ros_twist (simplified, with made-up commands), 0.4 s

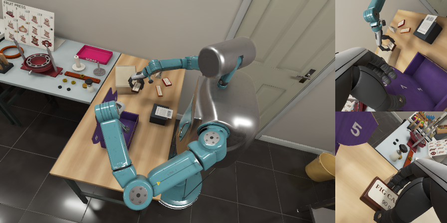R 474 -286 160, 0 0 -100, 100 -2 0, 47, tips 15 14 124, 21 76 125, 4 76 125. L 457 140 363, 26 -3 -97, 9 100 0, 35, tips 15 -22 124, 22 -72 125, 4 -72 125. Base. Camera 247 605 1070, -2 -63 -77, -97 -18 16

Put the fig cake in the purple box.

right_twist: {linear: {x: 0.005, y: 0.231, z: -0.032}, angular: {x: 0.00, y: -0.01, z: 0.02}}
right_gripper: {position: 0.033}
right_thumb: {thumb_x: 0.000, thumb_y: 0.000, thumb_z: 0.000}
right_index: {index_x: 0.000, index_y: 0.000, index_z: 0.000}
right_middle: {middle_x: 0.000, middle_y: 0.000, middle_z: 0.000}
left_twist: {linear: {x: 0.000, y: 0.000, z: 0.000}, angular: {x: 0.00, y: 0.00, z: 0.00}}
left_gripper: {position: 0.035}
left_thumb: {thumb_x: 0.000, thumb_y: 0.000, thumb_z: 0.000}
left_index: {index_x: 0.000, index_y: 0.000, index_z: 0.000}
left_middle: {middle_x: 0.000, middle_y: 0.000, middle_z: 0.000}
cmd_vel: {linear: {x: 0.000, y: 0.000}, angular: {z: 0.000}}
